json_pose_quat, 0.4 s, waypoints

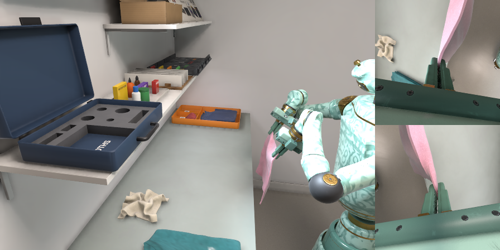R 444 -138 1072, 50 18 -85, 86 0 50, 4. L 445 89 1068, 48 -17 -86, -87 2 -49, 3. Base. Camera 611 1116 1606, 19 -91 -38, -98 -20 0
{"right": {"position": [0.444, -0.138, 1.072], "rotation": [0.123, 0.664, 0.696, 0.245], "gripper": 0.004}, "left": {"position": [0.445, 0.089, 1.068], "rotation": [0.121, -0.660, 0.702, -0.238], "gripper": 0.003}, "base": [0.000, 0.000, 0.000]}

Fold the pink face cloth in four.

{"right": {"position": [0.430, -0.139, 1.033], "rotation": [0.116, 0.666, 0.697, 0.239]}, "left": {"position": [0.432, 0.090, 1.030], "rotation": [0.112, -0.663, 0.703, -0.229]}}
